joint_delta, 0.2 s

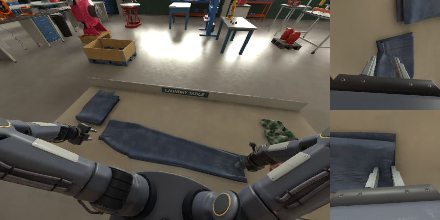R joints 28 34 -16 116 -9 21 -32, 322 -404 838, 0 7 -100, 0 -100 -7, 30. L joints 86 17 24 111 17 26 -8, 295 543 943, 42 0 -91, 88 -26 41, 44. Torso joints 571. Base. Head 11 49. Camera 48 16 1582, 65 13 -75, 20 -98 0

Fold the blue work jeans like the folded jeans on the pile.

R500504502500502499501497
